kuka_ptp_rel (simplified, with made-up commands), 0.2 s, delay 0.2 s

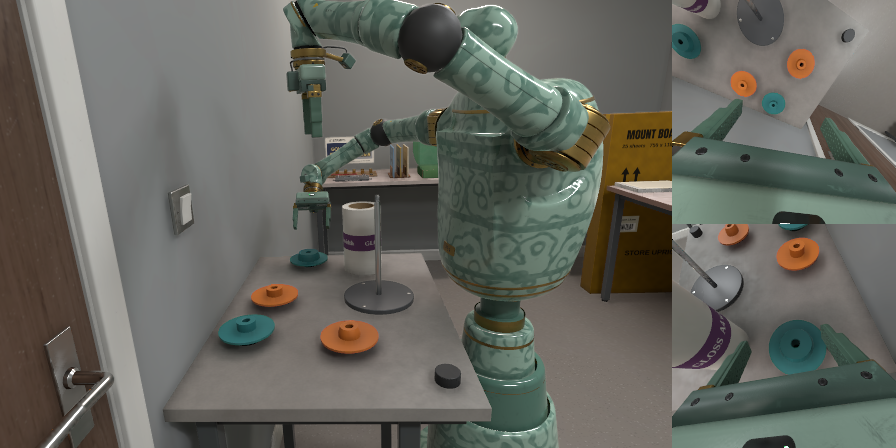R joints 89 76 -114 76 -50 72 -124, 440 -423 135, 17 71 -69, 97 -24 0, 98. L joints 126 10 -93 70 164 -129 108, 474 34 465, 0 0 -100, 0 100 0, 110. Torso joints 380. Base. Camera 580 888 504, -16 -95 -27, -98 18 -4

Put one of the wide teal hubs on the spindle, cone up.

R: PTP_REL {A1 -2.88, A2 -0.43, A3 0.78, A4 -0.86, A5 4.62, A6 -2.15, A7 -1.53}
L: PTP_REL {A1 -0.03, A2 -0.04, A3 -0.01, A4 -0.09, A5 -0.01, A6 -0.02, A7 -0.03}
